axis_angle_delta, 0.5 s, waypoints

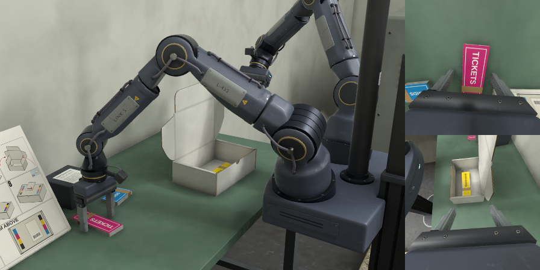R 461 -243 983, 0 67 -74, 100 0 0, 80. L 521 423 798, 0 0 -100, -1 100 0, 87. Base. Camera -388 1267 1483, 53 -78 -34, -82 -57 1

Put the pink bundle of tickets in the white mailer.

right position: 0.0 0.0 0.0
left position: 0.0 0.1 -0.4; rotation: 0.40 -0.87 0.28 0.1; gripper: 5.0
base: 0.0 0.0 0.0
